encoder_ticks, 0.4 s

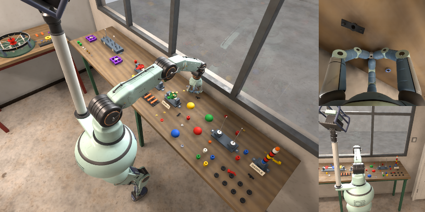R joints -1 71 44 0 59 -102, 677 17 3, 1 0 -100, -23 97 0, 11, tips 0 -15 132, 11 6 132, -12 7 132. Torso joints 301. Base. Camera -179 -569 1021, 42 49 -76, 76 -65 0
2033,2853,2544,2047,2717,889,11,0,-15,132,11,6,132,-12,7,132,301,0,0,2048

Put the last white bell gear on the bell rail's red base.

2033,2827,2561,2047,2727,889,0,0,-11,130,7,4,130,-8,4,130,301,0,0,2048
